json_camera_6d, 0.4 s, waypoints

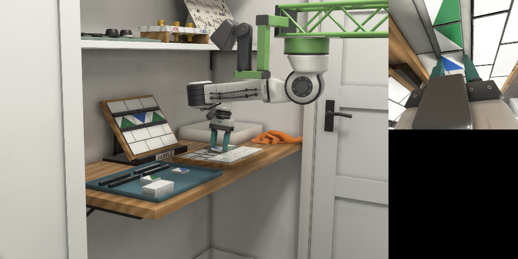R 106 73 2051, -12 98 13, 85 17 -50, 48. Base. Camera 438, 1 -99 -16
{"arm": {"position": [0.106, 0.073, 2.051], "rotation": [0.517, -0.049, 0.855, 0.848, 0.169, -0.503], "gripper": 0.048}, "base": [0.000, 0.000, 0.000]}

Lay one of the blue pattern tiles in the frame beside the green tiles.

{"arm": {"position": [0.109, 0.077, 2.053], "rotation": [0.520, -0.082, 0.850, 0.851, 0.140, -0.506], "gripper": 0.038}, "base": [0.000, 0.000, 0.000]}
